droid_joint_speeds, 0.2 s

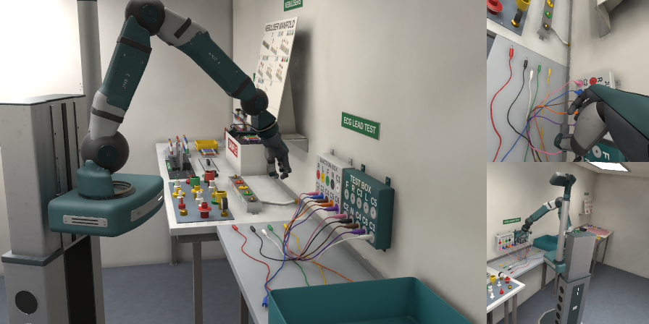R joints -35 13 120 19 -43, 457 260 217, 22 -35 -91, 34 90 -26, 11, tips 18 28 106, 17 65 108, 6 43 74. Torso joints 673. Base. Camera 652 -1091 575, -21 95 -22, 98 22 0

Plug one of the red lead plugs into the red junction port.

[-0.31, -0.16, 0.33, -0.31, 0.92, 0.89, 0.000, 0.000, 0.000, 0.000, 0.000, 0.000, 0.000, 0.000, 0.000, 0.000, 0.000, 0.000, 0.00]
